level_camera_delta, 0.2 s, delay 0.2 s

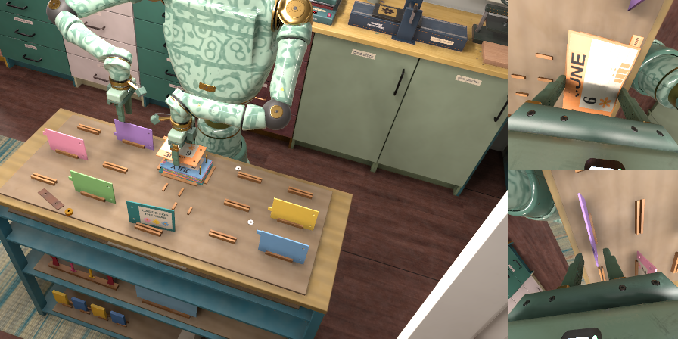R -343 1025 1213, -1 100 0, -30 -1 -95, 36. L -137 1080 1107, 1 100 3, 31 -3 95, 94. Base. Camera 1166, 7 72 69, 100 -10 0

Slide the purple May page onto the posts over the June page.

R501510500 L505501499500500500499 B500500500
